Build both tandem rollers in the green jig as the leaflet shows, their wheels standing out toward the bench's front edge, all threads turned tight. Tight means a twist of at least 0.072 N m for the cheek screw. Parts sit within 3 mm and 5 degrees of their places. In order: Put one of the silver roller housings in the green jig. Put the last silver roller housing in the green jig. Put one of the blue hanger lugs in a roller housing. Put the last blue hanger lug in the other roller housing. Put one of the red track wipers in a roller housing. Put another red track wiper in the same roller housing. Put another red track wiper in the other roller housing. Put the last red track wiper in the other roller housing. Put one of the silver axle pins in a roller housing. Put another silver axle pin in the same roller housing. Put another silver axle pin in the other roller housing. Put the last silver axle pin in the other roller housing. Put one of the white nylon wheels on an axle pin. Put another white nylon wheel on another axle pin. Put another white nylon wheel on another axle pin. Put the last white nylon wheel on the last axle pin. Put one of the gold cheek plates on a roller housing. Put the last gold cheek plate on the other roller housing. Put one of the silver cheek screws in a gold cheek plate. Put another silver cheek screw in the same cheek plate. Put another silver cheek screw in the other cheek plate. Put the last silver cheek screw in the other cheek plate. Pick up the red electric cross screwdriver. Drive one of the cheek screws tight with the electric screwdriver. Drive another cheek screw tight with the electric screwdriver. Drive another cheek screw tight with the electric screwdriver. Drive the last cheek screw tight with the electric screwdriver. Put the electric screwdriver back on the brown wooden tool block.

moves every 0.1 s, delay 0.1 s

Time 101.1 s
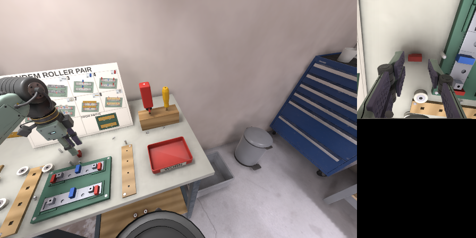C543 R398608328501600500543499410037e405564240 E482543

R500501500500501501500
R500500500
hold
R500503500
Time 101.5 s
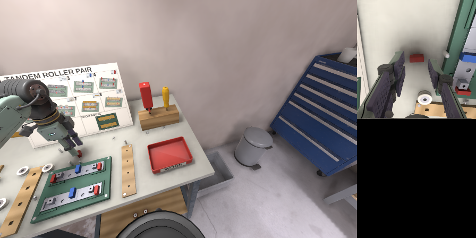C543 R398609328500600500542499409037e405564240 E482543

R500510499501498501500
R500515499
R500515499
R500511499
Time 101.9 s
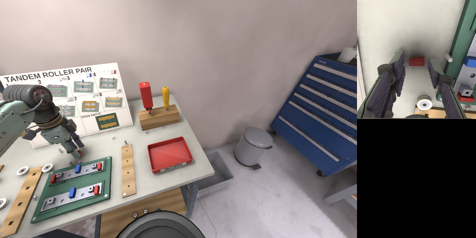C543 R398614328499600500544501410037e405567239 E482543

Re500500499
R500501500
hold
R500501500500499500479
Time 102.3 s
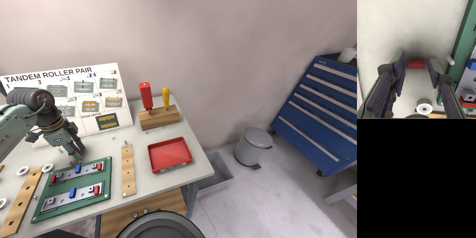C543 R398615328499600500544501410037e405567238 E482543

hold
R500500500
hold
hold
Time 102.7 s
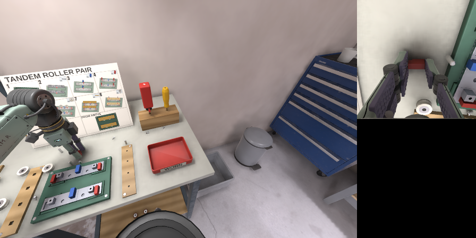C543 R398615328499600500545501411026e405567238 E482543

hold
hold
hold
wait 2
R500483499500499500500
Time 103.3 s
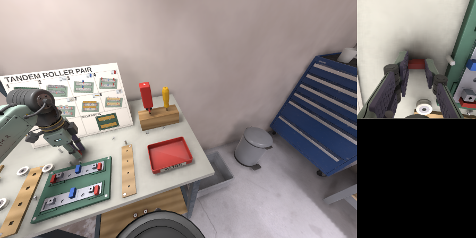C543 R398615328499600500545501411025e405567238 E482543

R500468497500496500500e503483500
R500467493500486500500e504480496
R500478487500476499500e504485490
R501488481500465499500e505488482
